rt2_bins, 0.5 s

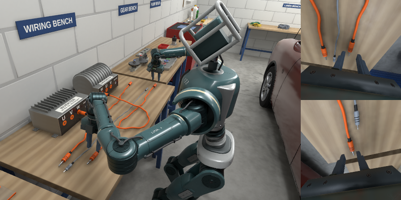R 419 -442 67, 0 -26 -97, 100 0 0, 34. L 423 344 67, 0 26 -97, -100 0 0, 34. Base. Camera 3 875 685, 28 -82 -50, -93 -35 6

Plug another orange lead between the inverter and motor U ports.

0 130 128 115 128 128 128 175 129 128 116 130 128 128 175 128 128 128
